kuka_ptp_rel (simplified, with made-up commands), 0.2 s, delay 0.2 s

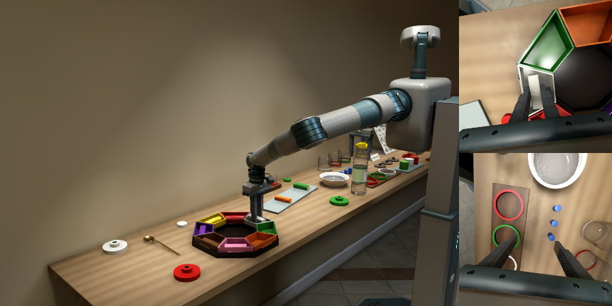R joints 62 64 -78 124 -107 86 -31, 464 -338 123, 0 0 -100, 100 0 0, 95. L joints 57 82 -87 99 81 -62 19, 436 595 40, -1 0 -100, 0 100 0, 24. Torso joints 858. Base. Camera -639 1829 764, 68 -68 -26, -71 -71 -1

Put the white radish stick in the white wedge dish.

L: PTP_REL {A1 0.26, A2 0.00, A3 -0.31, A4 -0.01, A5 0.03, A6 0.06, A7 0.00}
L: GRIP(20.3)
